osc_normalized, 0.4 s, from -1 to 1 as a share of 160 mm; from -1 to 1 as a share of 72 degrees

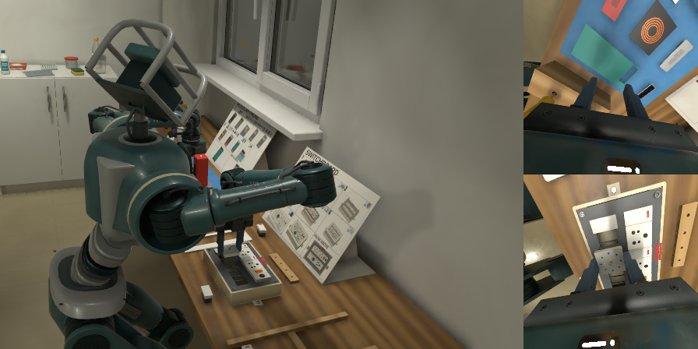R 270 -28 91, 0 0 -100, 100 1 0, 44. L 299 457 117, 0 0 -100, 91 41 0, 48. Base. Camera -194 -1115 814, 41 83 -38, 91 -41 9

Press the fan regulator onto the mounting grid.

[0.000, -0.001, -0.040, -0.003, 0.006, 0.001, 0.40, 0.000, 0.000, 0.000, 0.000, 0.000, 0.000, 0.13, 0.000, 0.000, 0.000]
